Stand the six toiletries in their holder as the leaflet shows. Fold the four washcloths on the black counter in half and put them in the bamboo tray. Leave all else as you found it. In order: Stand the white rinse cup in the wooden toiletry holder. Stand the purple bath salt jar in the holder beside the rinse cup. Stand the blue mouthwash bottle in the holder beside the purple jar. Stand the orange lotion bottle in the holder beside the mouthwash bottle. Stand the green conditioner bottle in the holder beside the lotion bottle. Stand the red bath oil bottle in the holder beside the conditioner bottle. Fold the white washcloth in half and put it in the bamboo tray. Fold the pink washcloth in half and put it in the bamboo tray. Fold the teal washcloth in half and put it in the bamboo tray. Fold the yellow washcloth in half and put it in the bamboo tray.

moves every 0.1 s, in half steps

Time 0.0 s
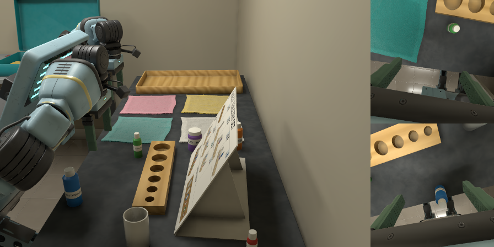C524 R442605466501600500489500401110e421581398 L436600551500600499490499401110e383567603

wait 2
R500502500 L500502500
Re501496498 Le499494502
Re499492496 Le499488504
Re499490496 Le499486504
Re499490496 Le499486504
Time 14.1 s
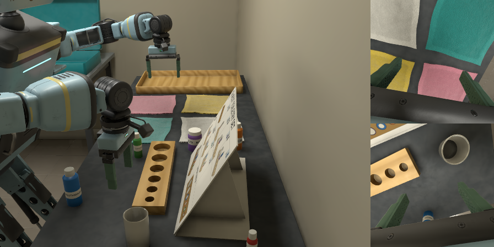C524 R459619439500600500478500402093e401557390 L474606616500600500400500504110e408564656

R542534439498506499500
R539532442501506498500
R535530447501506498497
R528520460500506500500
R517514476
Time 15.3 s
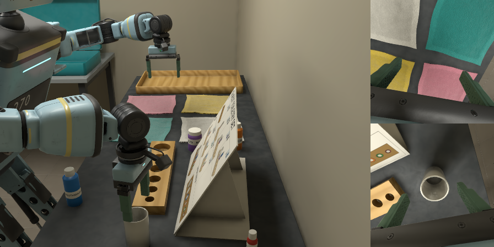C524 R470629423500600500472500404090e402561390 L474606616500600500400500504110e408563656

R497526495
R495538495501500498495
R497544497
R498546499500500500496
R500546500
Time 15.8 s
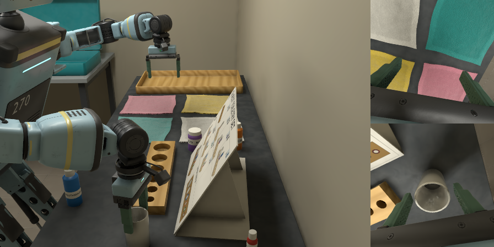C524 R469639422500600500472500404077e402566390 L474606616500600500400500504110e408563656

R500542500
R500530500
R500520500
hold
R500502500
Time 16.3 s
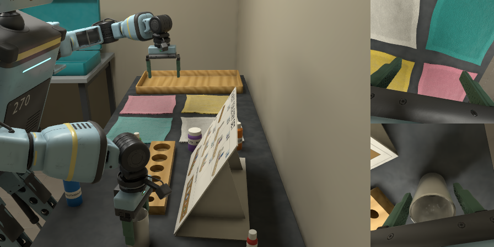C524 R469646422500600500472500404077e403569391 L474606616500600500400500504110e408563656

R500500500
hold
R498500499500500500495
hold
R500500500500500500495
R500500500500500500495
hold
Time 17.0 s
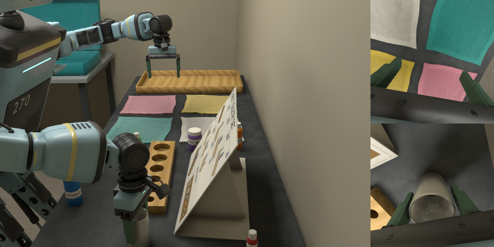C524 R469646422500600500472500404067e402569390 L474606616500600500400500504110e408563656

R500500500500500500495
hold
R500500500500500500495
hold
R500500500500500500495
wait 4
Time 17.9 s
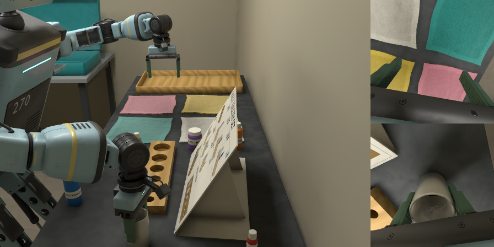C524 R469646422500600500472500404060e402569390 L474606616500600500400500504110e408563656

R500488500
R500472500e499482498
R501448502
R501434511
R501448535502500501500
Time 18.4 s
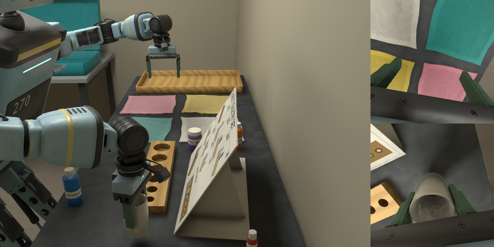C524 R469635424501600500472500404060e402564390 L474606616500600500400500504110e408564656

R502472561501496502500
R505490580499494502500
R507496589500494500500
R504500590500496500500e541494538
R503500588500496500500e542492543
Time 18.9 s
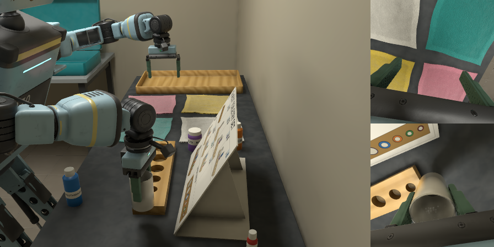C524 R470633446500600500476500403060e411563397 L474606616500600500400500504110e408564656

R504498590500494500500
R504500590500494500500
R505500588500494500500
R505498588502494499500
R503498588502494499500
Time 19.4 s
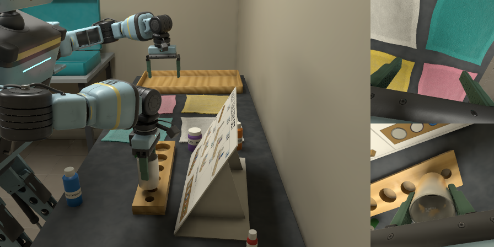C524 R472633470500600500482500402060e422563411 L474606616500600500400500504110e408563656

R503500588500494500500
R505498588e537496568
R506498591500496500500e534496572
R504498590500494500500e528500572
R505498588501494498500
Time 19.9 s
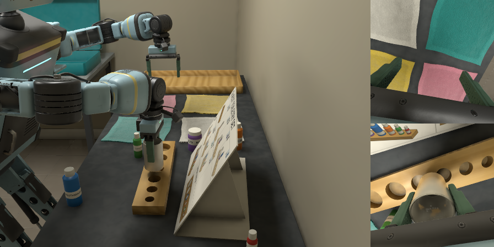C524 R473632495500600500487500401060e432563430 L474605616500600500400500504110e408563656

R505500588501494498500
R505502588500494500500
R504498590500494500500
R502498590502494501500
R503498588502494499500
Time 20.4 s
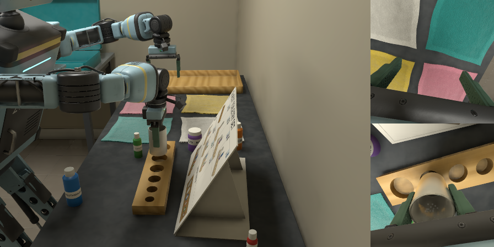C524 R475633519499600500492500400060e436565451 L474606616500600500400500504110e408563656

R505500588501496498500
R504502582500496500500
R503506573500496500500
R503510549
R502512523501498498500
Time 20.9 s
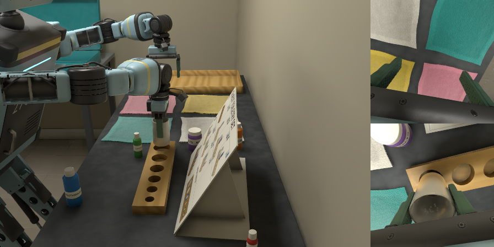C524 R476634537500600500495500400060e435568473 L474606617500600500400500504110e408563656

R500508508
R499502502
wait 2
R501502498
R499506496
R499508496
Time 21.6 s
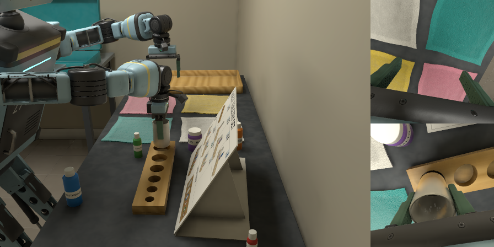C524 R476636537500600500496500400060e435569473 L474606616500600500400500504110e408563656

R499508498
R500508500
R500510500
R500510500
R500508500
